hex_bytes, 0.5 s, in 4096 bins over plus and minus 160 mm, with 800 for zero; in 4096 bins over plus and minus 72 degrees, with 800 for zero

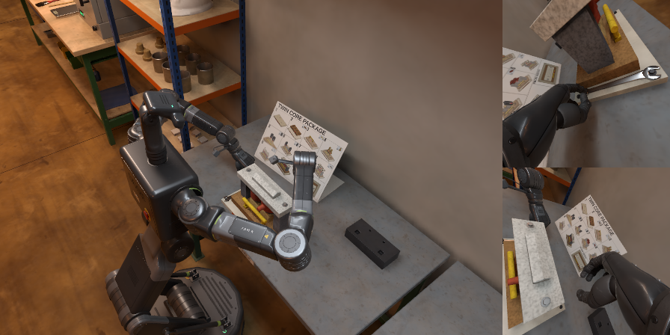R 171 1050 1032, 0 100 1, 19 -1 98, 24, tips 15 27 125, 24 66 125, 6 66 125, -10 40 66, -21 39 59. L -37 1302 1305, 1 100 0, -83 1 56, 0, tips 33 -78 94, 29 -111 121, 5 -40 64, -10 -37 59, -22 -37 54. Base. Camera 2185, 0 69 72, 100 0 0

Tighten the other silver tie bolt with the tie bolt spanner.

800800800800800800C1C8008008008008008008008008008008008008008008008027FE819800800800FFF800800800800800800800800800800800800800800800800800800
